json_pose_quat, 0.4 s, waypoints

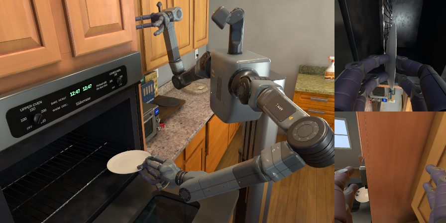R 420 -314 816, 78 61 -16, 63 -77 10, 151, tips 22 -87 176, 22 87 176, -22 87 176, -22 -87 176. L 515 171 298, 69 -71 -9, 6 -7 100, 0, tips 22 7 175, 22 -10 174, -22 -11 174, -22 6 175. Camera 574 1078 956, -17 -90 -41, -98 20 -4
{"right": {"position": [0.420, -0.314, 0.816], "rotation": [0.182, -0.707, -0.284, -0.621], "gripper": 0.151, "thumb": [0.022, -0.087, 0.176], "index": [0.022, 0.087, 0.176], "middle": [-0.022, 0.087, 0.176], "ring": [-0.022, -0.087, 0.176]}, "left": {"position": [0.515, 0.171, 0.298], "rotation": [0.624, 0.685, 0.276, 0.255], "gripper": 0.000, "thumb": [0.022, 0.007, 0.175], "index": [0.022, -0.010, 0.174], "middle": [-0.022, -0.011, 0.174], "ring": [-0.022, 0.006, 0.175]}}

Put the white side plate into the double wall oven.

{"right": {"position": [0.420, -0.315, 0.816]}, "left": {"position": [0.677, 0.175, 0.312], "rotation": [0.595, 0.660, 0.341, 0.308], "thumb": [0.023, -0.019, 0.159], "index": [0.022, 0.023, 0.156], "middle": [-0.022, 0.021, 0.157], "ring": [-0.022, -0.031, 0.149]}}
